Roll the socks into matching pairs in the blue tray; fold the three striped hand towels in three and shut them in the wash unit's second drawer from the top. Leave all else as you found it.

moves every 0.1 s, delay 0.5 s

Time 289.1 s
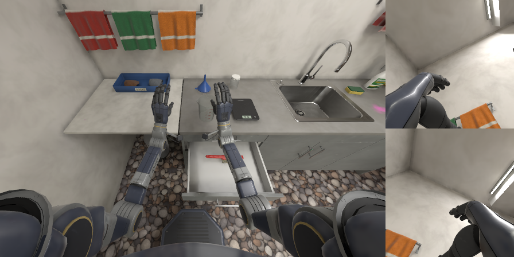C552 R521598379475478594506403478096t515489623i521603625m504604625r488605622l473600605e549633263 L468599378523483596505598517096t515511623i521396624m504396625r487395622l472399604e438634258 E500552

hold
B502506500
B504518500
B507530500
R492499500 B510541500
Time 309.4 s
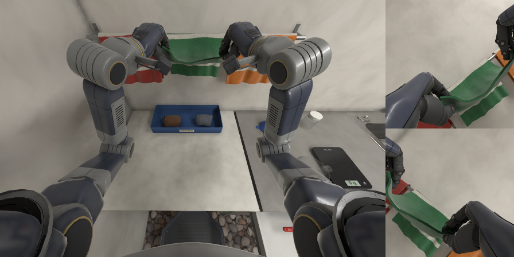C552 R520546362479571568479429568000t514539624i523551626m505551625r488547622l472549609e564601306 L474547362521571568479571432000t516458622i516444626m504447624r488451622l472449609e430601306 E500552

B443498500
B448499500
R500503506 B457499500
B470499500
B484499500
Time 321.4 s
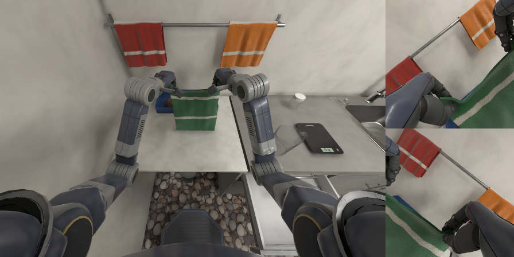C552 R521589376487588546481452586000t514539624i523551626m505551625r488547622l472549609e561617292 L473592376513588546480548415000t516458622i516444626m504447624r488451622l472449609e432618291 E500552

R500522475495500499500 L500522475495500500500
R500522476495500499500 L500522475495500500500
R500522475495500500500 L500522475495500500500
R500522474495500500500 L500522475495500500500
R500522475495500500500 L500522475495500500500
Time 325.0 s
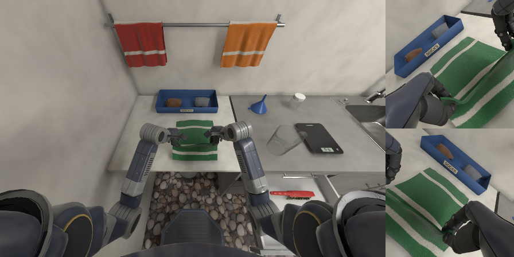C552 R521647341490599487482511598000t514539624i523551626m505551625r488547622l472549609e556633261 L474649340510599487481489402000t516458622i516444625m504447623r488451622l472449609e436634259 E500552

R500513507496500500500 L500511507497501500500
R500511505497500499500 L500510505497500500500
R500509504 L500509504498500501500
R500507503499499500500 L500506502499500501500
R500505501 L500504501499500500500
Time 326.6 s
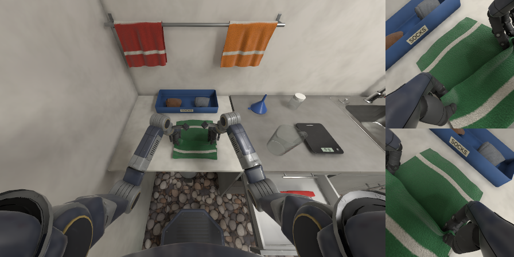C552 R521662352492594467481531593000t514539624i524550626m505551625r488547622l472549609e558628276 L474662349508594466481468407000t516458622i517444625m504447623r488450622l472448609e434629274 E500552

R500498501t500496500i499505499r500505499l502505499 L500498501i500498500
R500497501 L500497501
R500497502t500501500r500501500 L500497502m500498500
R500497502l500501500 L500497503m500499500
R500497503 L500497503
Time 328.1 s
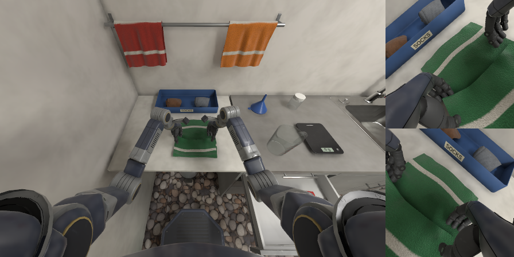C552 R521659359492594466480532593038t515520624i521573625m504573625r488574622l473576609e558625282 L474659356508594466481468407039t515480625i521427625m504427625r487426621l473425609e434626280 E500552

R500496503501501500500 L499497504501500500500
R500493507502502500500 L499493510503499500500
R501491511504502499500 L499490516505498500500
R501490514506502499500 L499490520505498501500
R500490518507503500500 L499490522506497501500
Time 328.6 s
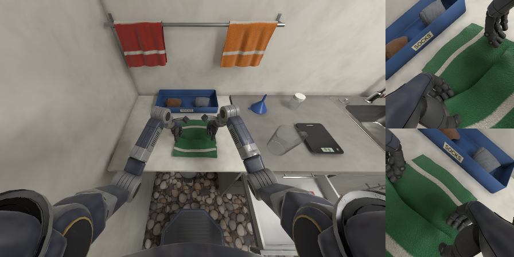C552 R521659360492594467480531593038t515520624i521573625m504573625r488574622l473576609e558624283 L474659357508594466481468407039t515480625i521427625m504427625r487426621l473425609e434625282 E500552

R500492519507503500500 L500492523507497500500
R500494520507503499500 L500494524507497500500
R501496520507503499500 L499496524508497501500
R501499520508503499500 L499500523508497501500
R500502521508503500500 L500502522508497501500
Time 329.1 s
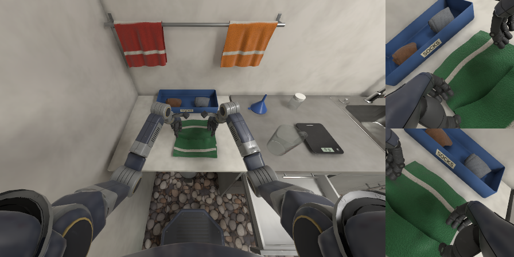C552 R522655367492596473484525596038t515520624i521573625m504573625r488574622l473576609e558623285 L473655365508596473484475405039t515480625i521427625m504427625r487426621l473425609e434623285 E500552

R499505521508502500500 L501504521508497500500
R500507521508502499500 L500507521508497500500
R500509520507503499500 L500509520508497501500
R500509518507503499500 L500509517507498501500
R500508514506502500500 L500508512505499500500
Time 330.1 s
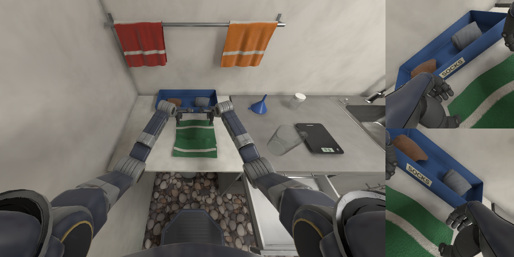C553 R522659391493600501495499600038t515520624i521573625m504574625r488574622l473576609e555619291 L473659392507600501494501400039t515480625i521427625m504427625r487426621l473424609e437618293 E500552

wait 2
R500503500 L500502497
R500506502 L501506497
R500507502 L500508498
R500507500 L500507498
R500505499 L500506498
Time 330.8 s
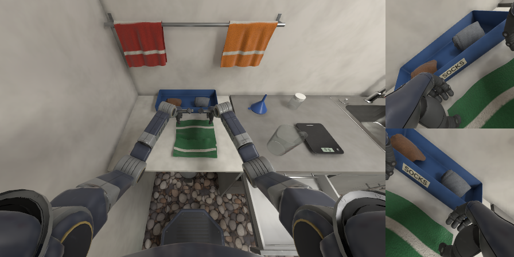C552 R522660393493600502495497600038t515520624i521573625m504574625r488574622l473576609e555618292 L473660393507600503494503400039t515480625i521427625m504427625r487426621l473424609e438618293 E500552

R500504499 L500504498
hold
L500501499t500500499
hold
hold
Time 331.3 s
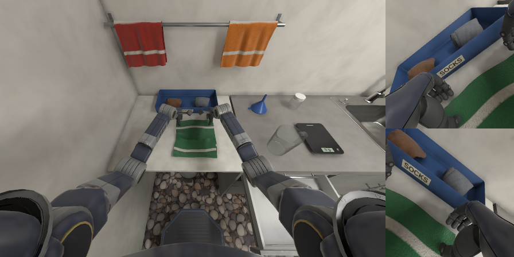C552 R522664394493600502495497600038t515520624i521573625m504574625r488574622l473576609e554618292 L474663393507600503494503400038t515480625i521427625m504427625r487426621l473424609e438618292 E500552

R500501496t500503500i500497500m500496500r500495500l500496500 L500501496t500496500i500505500m500504500r500504500l500504500
R500500493t500504500i500496500l500495500 L500500494m500505500r500505500
R500500493t500504500m500496500r500494500l500495500 L500500494i500506500m500505500r500505500l500504500
R500501494t500503500i500496500m500496500r500494500l500495500e504501498 L500500495t501497501i500506500m500505500r500505500l500505500
R500500495t500502500i500496500m500496500r500494500l500495500 L500500495i500506500m500505500r500505500l500505500
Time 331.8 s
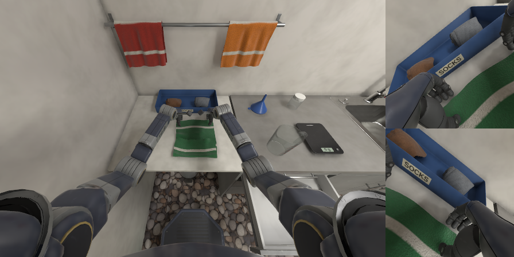C552 R522664394493600502495497600038t515520624i521573625m504574625r488574622l473576609e554618293 L474664393507600502494503400038t515480624i521427625m504427625r487426621l473424609e438618292 E500552

R500500496t500502500i500496500m500496500r500494500l500495500 L499501495500499500500t500497501i500506500m500505500r500505500l500505500
R500500496t500502501i500496500m500495500r500494500l500495500 L499501495t500496500i500506500m500505500r500505500l500505500
R500500495i500496500m500495500r500494500l500495500 L500500495t500496500i500506500m500505500r500505500l500505500
R500500495t500502501i500496500m500495500r500494500l500495500 L500501496t500496500i500506500m500505500r500505500l500505500e496500500
R500501496t500503500i500496500m500495500r500494500l500495500 L500501496t500497500i500506500m500505500r500505500l500505500e496499500
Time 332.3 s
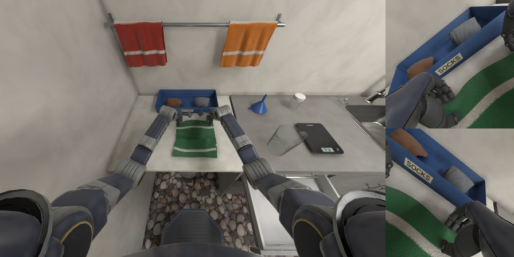C552 R522664392493600502495497600026t515527624i521568625m504568625r488566622l472569609e555619291 L474664391507600503494503400024t515473624i521435626m504434625r487433621l473431609e438620291 E500552

Rt500504500i500496500m500495500r500494500l500495500 Lt500497500i500507499m500505500r500505500l500505500
R500500498t500503500i500496500m500495500r500494500l500495500 Lt500497500i500507499m500505500r500505500l500506500
Rt500504500i500496500m500495500r500494499l500495500 Lt500496500i500507499m500505500r500505500l500506500
Rt500504500i500496500m500495500l501495500 Lt500495500m500506499r500505500l500506500
Rt500504500i500495500m500495500l501495500 Lt500496500i499503499m500507499r500505500l500506500
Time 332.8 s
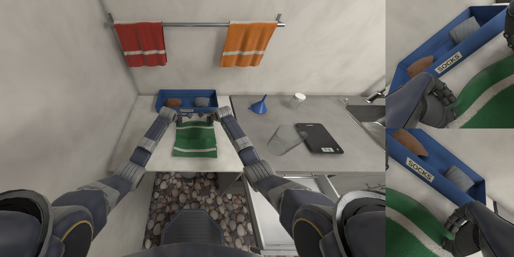C552 R522664390492600502495497600014t515532624i521562625m504560625r488556622l472561609e556620289 L473664389507600503495503400009t515466624i521443626m504442625r487441622l472439609e437621289 E500552

Rt500505500i500495500m500495500l500495500 L500501498t500497499i499503499m500505499r500505500
Rt500506500i500494500m500494500r500499500l500497500 Lt501485495i499511496m501505497
Rt500502499i500493499 Lt503473489i498517493m501508495
Ri499492498 Lt504465484i497522490m501510494
Rt501517495i499491497m501494497
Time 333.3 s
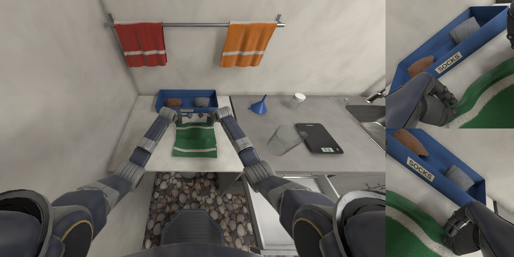C552 R522664390492600502495497600004t515536625i521556625m504553626r488548621l472553609e556621289 L473664389507600503495503400003t515465625i522447626m504447626r487449622l472448610e436621289 E500552

Rt502530489i498486494m501492495
Rt504539483i498482491m502489494
hold
Ri498480491 L500500499
R500499499501500500500m496489494 L500499499
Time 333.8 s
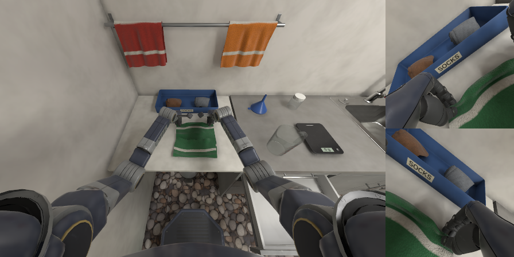C552 R522664390492600503495497600002t515533625i521552626m503549627r488547621l472549609e556621289 L474664389507600503495503400001t514464625i520448626m504448626r487453622l472451609e436621289 E500552

R500497498 L500497498501500500500
R500494498501500500500m498488493 L500493497502500500500
R500490496502500500500 L500490495502500500500
R500487495503500500500 L500488495503500500500
R500487492504501500500 L500487493504500500500
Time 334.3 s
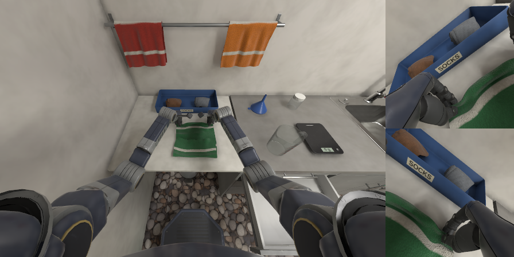C552 R522664390492600503495497600000t516537625i522553626m507551627r488547621l472549609e556621289 L473664389507600503495503400001t515464625i522448626m504448626r487453622l472451609e436621289 E500552

R500485491505501500500 L500485491505500500500
R500484488506500500500 L500484488506500500500
R500483486506500500500 L500483486506499500500
R500483485505500500500 L499483485505499500500
R500483485505500500500 L500483484505500499500
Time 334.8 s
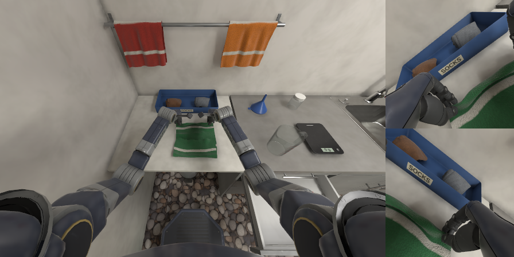C552 R522659388492600506495493600000t516537625i522554627m507550627r488547621l472549609e556622287 L473659387507600507495507400001t515464625i522448626m504448626r487453622l472451609e436622287 E500552

R500486486504500500500 L500486486504500499500
R500489489503501500500 L499489489503500500500
R500493493 L500493493
R500497497
L500499499
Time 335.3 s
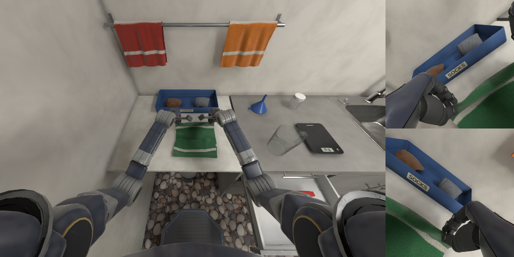C552 R522650381492598518496482598000t516538625i522554627m507550627r488547621l472549609e557628277 L473650380508598518496518402001t515463625i522448626m504447626r487453622l472451609e435628277 E500552

hold
hold
R500499498
hold
hold
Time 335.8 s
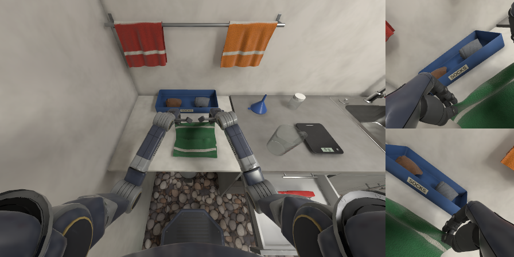C552 R522647378493598520497479598000t516538625i522554627m507550627r488547621l472549609e557629274 L473647377508598521496521402001t515463625i522447626m504447626r487453622l472451609e435629275 E500552

L500499499
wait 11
R500499499
Re502503503 L500499499e499503503
Re502506505 L500498499e499507505
R500498499e502509506 Le499509506
Re501510507 Le499510507
Re501512508 Le499512508
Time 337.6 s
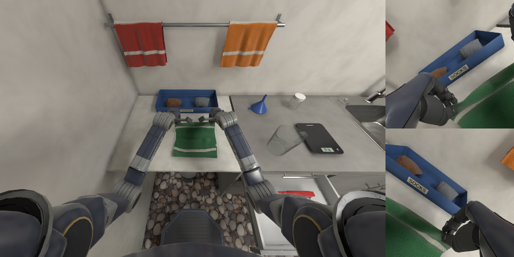C552 R522647378493598520497479598000t516538625i522554627m507550627r488547621l472549609e557629274 L473646377508598521496521402001t515463625i522447626m504447627r487453622l472451609e435629275 E500552

Re501514509 Le500514509
Re502515510 Le500515510
Re502515511 Le499515511
Re501514511 Le499514511
Re501513511 Le499513511
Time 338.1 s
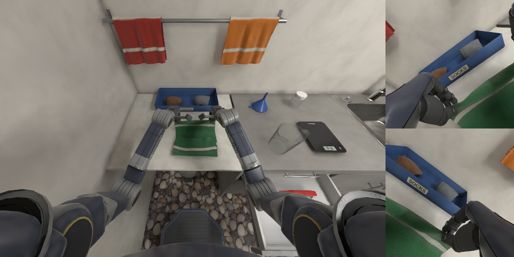C552 R522642378492598521497479598000t516538625i522554627m507550627r488547621l472549609e557628276 L473641377508598521496521402001t515463625i522447626m504447627r487453622l472451609e434628277 E500552

R500499499e501513510 Le499512511
Re501512510 Le500512510
Re501510509 L500499499e500510509
R500500499e501508507 Le500508507
Re501506505 L500500499e500506505
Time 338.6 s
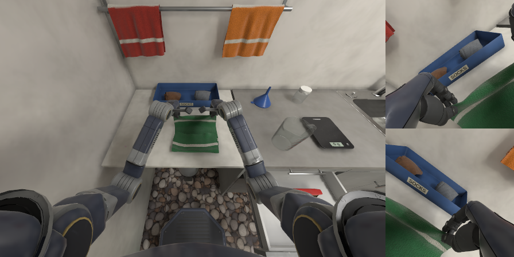C552 R522631378492598521497479598000t516538625i522554627m507550627r488547621l472549609e558625281 L473631377508598521496521402001t515463625i522447626m504447627r487453622l472451609e434625281 E500552

Le500504503
hold
hold
R500496494502499500500 L500497494502500500500
R500493489504499500500 L500493489504500500500
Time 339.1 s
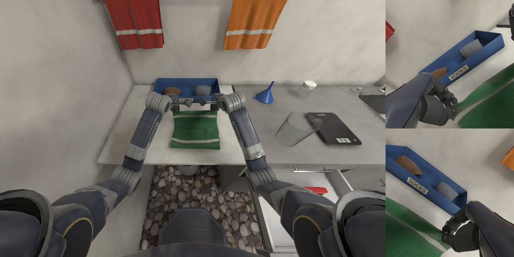C552 R522621378493598521497479598000t516538625i522554627m507550627r488547621l472549609e558622286 L473621377508597521496521402001t515463625i522447626m504447627r487453622l472451609e434623287 E500552

R500490484506499501500 L500490484506501500500
R500490480508499501500 L500490481508502500500
R500491477509498500500 L500491478509502500500
R499493476509498499500 L500493476509501500500
R500496475509498500500 L501496476509501500500
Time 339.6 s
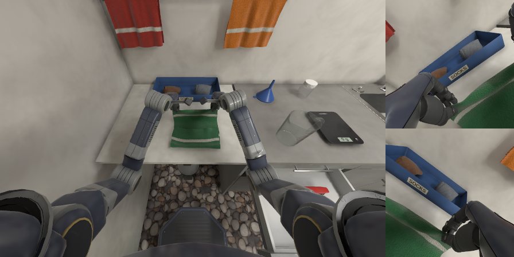C552 R522620378492597521496478598000t516538625i522554627m507550627r488547621l472549609e558622286 L473620376508597522496522403001t515463625i522447626m504447627r487453622l472451609e434622286 E500552

R500498475509498500500 L500499476508502500500
R500502474509498500500 L500502474508502500500
R500506474508498500500 L500506473509501500500
R500509474508499500500 L500509474509501500500
R500510475508499500500 L500510475508501500500
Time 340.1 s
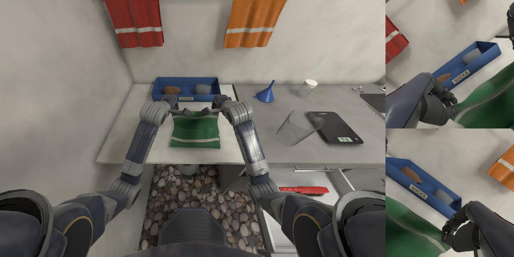C552 R522615367491592537493462592000t516538625i522554627m508551627r488547621l472549609e557630271 L474615365509592537494538408001t515463625i522447626m504447627r487453622l472451609e434630272 E500552

R500510478507499500500 L500510478507501500500
R500510481506499500500 L500510481506501500500
R500511483505499500500 L499511483505501501500
R501512485504499500500 L499513484504501501500
R500514486504499499500 L500514485503501500500
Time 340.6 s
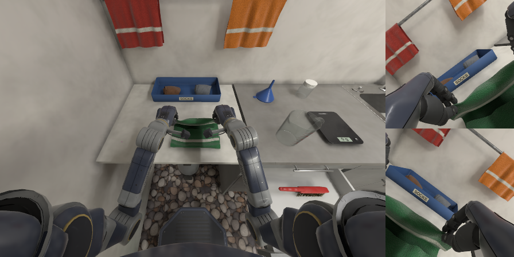C552 R522617355490586550491449586000t516538625i522554627m508551627r488547621l472549609e552635251 L474616354510586550491551414001t515463625i522447626m504447627r487453622l472451609e438635252 E500552

R500514487504499499500 L501514487503501500500
R500514488503499500500 L501514489503502501500
R500513491502499499500 L500513491503501501500
R500511494502499499500 L500510494503501500500
R500507496502499500500 L500507496
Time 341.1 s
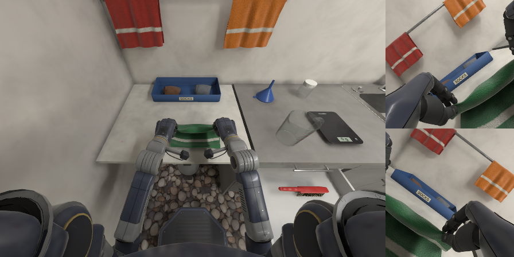C552 R522622345488580559489440579000t516538625i522554627m508551627r488547621l472549609e543633227 L473622344510580559489560421001t516463624i522447626m504447627r487453622l472451609e444634228 E500552

R500504498 L499504498
R500501499 L500501499
hold
hold
hold
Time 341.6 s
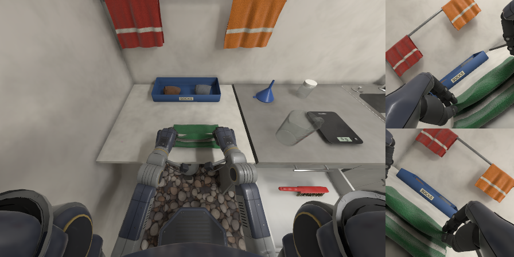C552 R522629340489577563487436576000t516538625i522555627m508551627r488547621l472549609e541629215 L474629339511577563487564424001t516463624i522447627m504447627r487453622l472451609e446629215 E500552

hold
R499500499
R499500500
hold
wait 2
Rt502530486i497482492m497490494r500503501l499503501 Lt503473488i497518493m500508495r500497500l499497500
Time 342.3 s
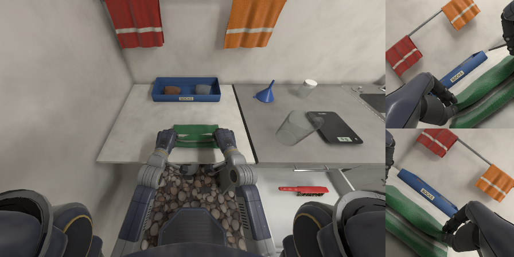C552 R522630340488576563487435575000t516538625i522555627m508551627r488547621l472549609e541629214 L474630339511577563487564425001t516462624i522447627m504447627r487453622l472451609e446629214 E500552

Rt500509495i499502499m497504498r499510501l497511502 Lt501493496i499498499m500494498r500490501l498487502
Rt500484500i501516500m498520500r499528502l498524501 Lt499517500i499480500m500481499r499474501l499475501
Rt501474500i503521500m500523500r499527500l501528499 Lt499526500i499476499m500477500r500472501l501474500
Rt500472500i501518499m500519499r501519499l502518499 Lt499526501i499479499m500483500r501481499
Rt500486500i500513499m500513499r501509498l501510499 Lt500513500i499488499m500489499r501491499l502491499
Ri500506499m500507499r501505499l501505499 Lt500503500m500495499r500496499l501494499
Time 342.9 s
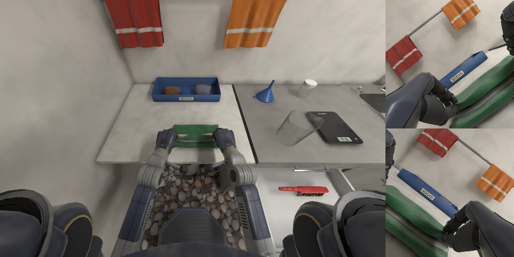C552 R522631340488576563487435575001t514539625i518556627m504552626r487550622l471553610e541629214 L474630339511577563487564425002t516462624i523446627m504445626r487449622l471447610e446629214 E500552

Li500498500
Rt500501500
hold
hold
R500499499 L500499499
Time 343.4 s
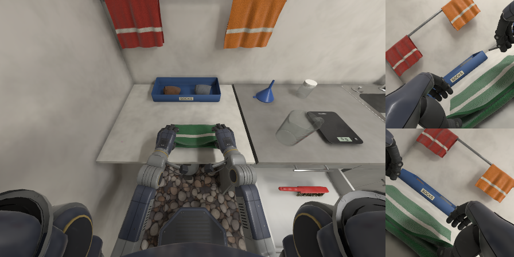C552 R522631340488576564487435575051t515512624i521579626m504578625r487578622l471580610e541629214 L474630339511577563487564425052t515487624i521420626m504421625r488421622l472420610e446629214 E500552

R500498499 L500498499
R500497498 L500497498
R500497498 L500497498
R500497498499500500500 L500497498499500501500
R500497498498500500500 L500497498498500501500
R500497498498500499500 L500497498498500500500
R500497497498500499500 L500497497498500500500
R500497496497500500500 L500497496498500500500e504501501
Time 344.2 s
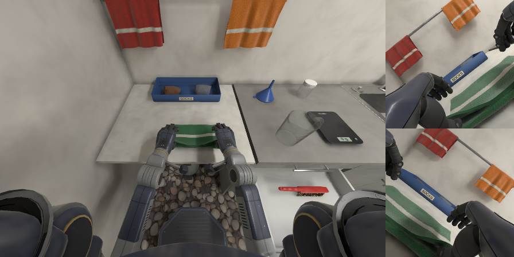C552 R522630340488576563487435575052t515513625i521580625m504580625r488581621l472583609e541629214 L474630339511577563487564425052t515487624i521419626m504419625r487420622l472417609e446629214 E500552

R499497496497500500500e496501502 L500497496497500501500e504501502
R500496496497500499500 L500497496496500501500e501501504
R500497495496500499500 L500497495496500501500e499502504
R500498494495500499500 L500498494496500501500
R500498494495500499500 L500498494496500501500
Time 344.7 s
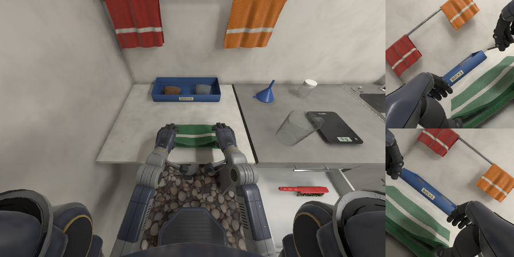C552 R522629339489578561486438577052t515513625i521580625m504580625r488581621l472583609e540629215 L474629338511579561486562423053t515487624i521419626m504419625r487420622l472417609e446629215 E500552

R500499493496500499500 L500498494495500500500
R500500493496500500500 L500499493495500500500
R500500493496500500500 L500500493496500501500
R500500493495500499500 L500501493496500501500
R500501494495500499500 L500501494495500501500
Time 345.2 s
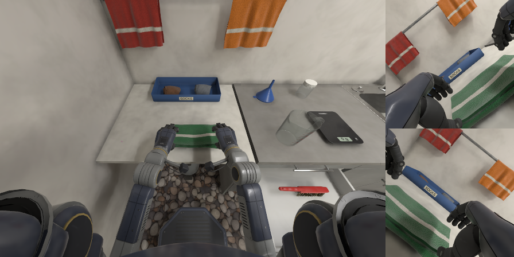C552 R522627337490583555485444582052t515513625i521580625m504580625r488581621l472583609e539630216 L474627335509583555485556418053t515487624i521419626m504419625r487420622l472417609e447630216 E500552

R500501495496500499500 L500502495496500501500
R500502496497500499500 L500502496497500501500
R499502497 L501502496
R499501498 L501501498499500500500
L500500499
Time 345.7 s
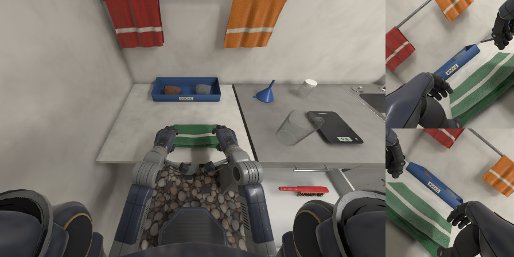C552 R522628333491587548485451586052t515513625i521580625m504580625r488581621l472583609e540630218 L474627332508587548485549414053t515487624i521419626m504419625r487420622l472417609e447631218 E500552

hold
hold
L500499499
Rt500504500i500496500m500496500r500496500l500496500 Lt500496500i500504500m500504500r500503500l500503500
R500501499498500500500t500508499m500498500 L501501500499500500500t500495500i500502500m500501500l500504500
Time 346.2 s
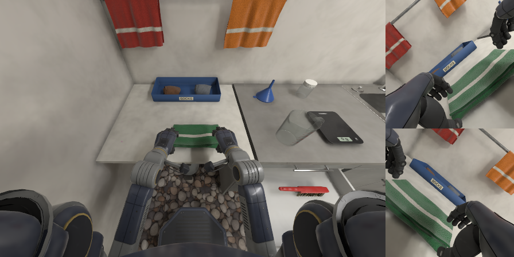C552 R522629331492590544484456588052t515513625i521580625m504580625r488581621l472583609e540630218 L474629330507590543484544412053t515487624i521419626m504419625r487420622l472417609e446631219 E500552

R499503500497500500500t500503500i500497500m500497500r500497500 L502503502497500500500t501485498i500507499m500503500r500503500
R498505501496499500500t500508499i500495500m500498500 L503505503495501500500t500496499i500503499m500501500
R498507501494499500500t500498500i500499500m500499500 L504507504494501500500t501489498i500508499m500505499
R498507501493499500500 L504507504494501501500t500507501i500498500m500501500
R498506501493499499500i500502500 L503507503493501501500i500497501
R498506500493499499500 L501507502493501501500t499508501
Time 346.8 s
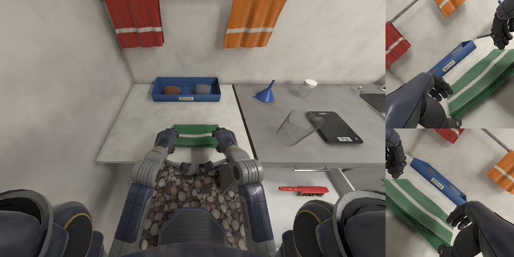C552 R522629331492590542484457589044t515518624i521577625m504578625r488577621l472579609e540631219 L474629330507590542484543411046t515483624i521422626m504421625r487422622l472420609e446631220 E500552

R499506500494499499500 L500506501494500501500
R500506500494500499500 L500505501494500501500
R500505500494500499500 L500504501494500501500
R500504501495500499500 L500504500495500501500
R500503501496500499500 L500504500496500501500
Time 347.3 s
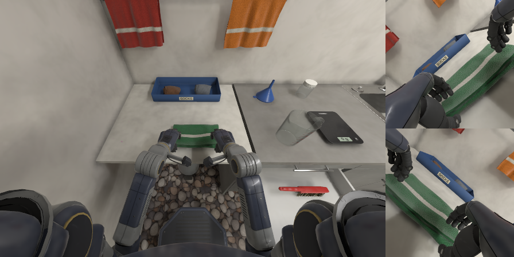C552 R521633332492595531482468593044t515517624i521576625m504577625r488577621l472579609e543633226 L476633332507595531482532407042t515481624i521424625m504424625r487423622l472421609e443634230 E500552

R500503500497500499500 L500503500497500500500
R500502499497500500500 L500501499497500500500
R500501499498500500500 L500501499
hold
hold
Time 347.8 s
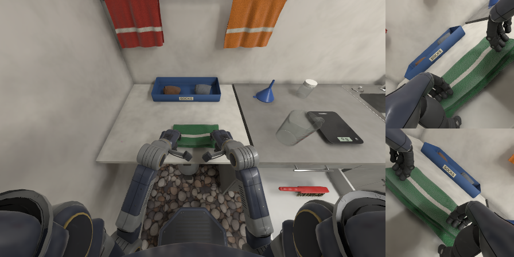C552 R521636332494598521482479596044t515517624i521576625m504577625r488577621l472579609e546635234 L476636333505598521482521404044t515483624i521423626m504424625r487423622l472421609e441635238 E500552

R500500501503500500500t500504500i500496500m500496500r500496500l500496500 L500500501503500500500t500496500i500505499m500504500r500505500l500503500
R500500503505500501500t500505500i500495500m500495500r500495500l500495500 L500500503505500499500t500495500i500506499l500504500
R500501503506500501500i500495500r500495500l500495500 L499501503505500499500i500505500m500504500r500506500l500504500
R500501503506500501500t500504500i500495500m500496500r500495500l500495500 L499501503506500499500t500496500i500504500m500504500r500506500l500504500
R500501502506500501500t500503500i500495500m500496500r500496500l500495500 L500501502506500499500t500497500i500504500m500504500r500506500l500504500
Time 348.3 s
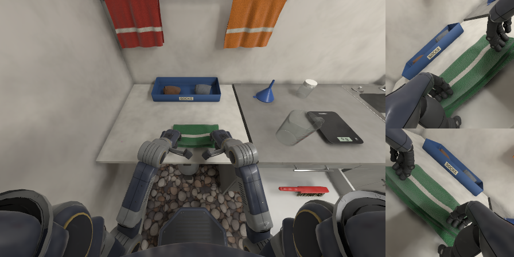C552 R521637332494598517481482597044t515517624i521576625m504577625r488577621l472579609e547635237 L476637333505598517482518403044t515483624i521423626m504423625r487423622l472421609e440636241 E500552

R501501502506500501500t499503500i500495500m500496500r500495500l501495500 L500501502506500499500t500497500i500504500m500504500r500506500l500505500
R501502502506500501500t499503500i500495500m500496500r500496500l501495500 L500502502507500499500t500497500i500504500m500504500r500506500l500505500
R500502503507501502500t499503500i500495500m500496500r500496500l500495500 L499502502507500499500t500497500i500504500m500504500r500506500l500505500
R500502502508501502500t500503500i500495500m500496500r500496500l500495500 L499502502507500499500t500497500i500504500m500504500r500506500l500505500
R501503502508500501500t500503500i500494500m500496500r500496500l500495500 L500503503508499498500t500497500i500504500m500504500r500506500l500506500
